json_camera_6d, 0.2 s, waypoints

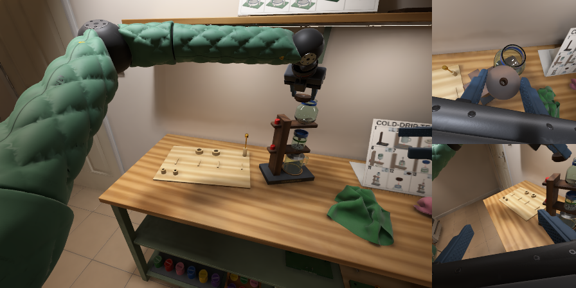R 407 -5 393, -80 -3 60, 56 -37 74, 110. L 312 -177 672, 38 37 85, 81 31 -49, 55. Camera 601, -1 -86 -52
{"right": {"position": [0.407, -0.005, 0.393], "rotation": [-0.202, -0.928, -0.312, 0.562, -0.371, 0.739], "gripper": 0.110}, "left": {"position": [0.312, -0.177, 0.672], "rotation": [0.443, -0.878, 0.181, 0.814, 0.309, -0.492], "gripper": 0.055}}

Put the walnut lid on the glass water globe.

{"right": {"position": [0.406, -0.005, 0.393], "rotation": [-0.204, -0.928, -0.313, 0.562, -0.373, 0.738], "gripper": 0.110}, "left": {"position": [0.327, -0.178, 0.665], "rotation": [0.442, -0.879, 0.179, 0.813, 0.308, -0.495], "gripper": 0.045}}
